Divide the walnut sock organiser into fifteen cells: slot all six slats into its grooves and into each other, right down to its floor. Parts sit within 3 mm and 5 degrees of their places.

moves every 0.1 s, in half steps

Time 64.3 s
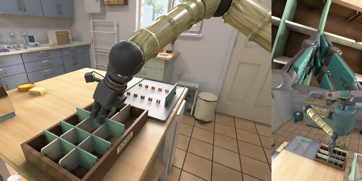C524 R474571351458588522547501588003e584476412

R500510500
R500510500
R502510500
R500512500
R500512500
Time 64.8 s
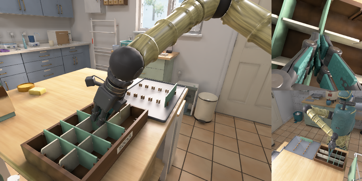C524 R474574351458588522547500589003e583477412

R500512498
hold
R500500500
hold
hold
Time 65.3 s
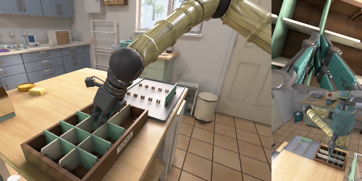C524 R474574351458588522546500589003e583477412

hold
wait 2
R500500500500500498518
hold
hold
R501500498
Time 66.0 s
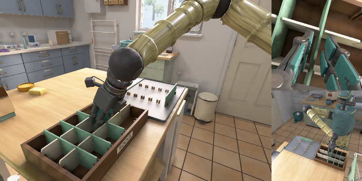C524 R474574351458588521546500589024e582477412

R501498498
R500480500
R500454500
R510426508500504500500
R521408520500510500500
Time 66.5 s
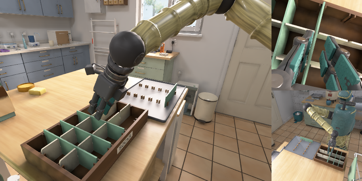C524 R476562353459588522548500587024e586473412

R543418541500524500500
R565442563500542500500
R578466576500552500500
R583482579500554498500
R585492580500554498500e561484520
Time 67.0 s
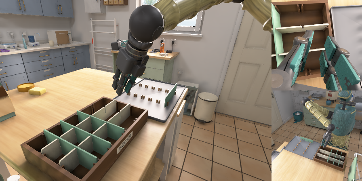C524 R495551371471589536579501561024e604462415

R583498581500554498500e559490521
R583500581500554498500e556490519
R585500580501556498500e556492519
R585502580501556498500
R585502580500554498500
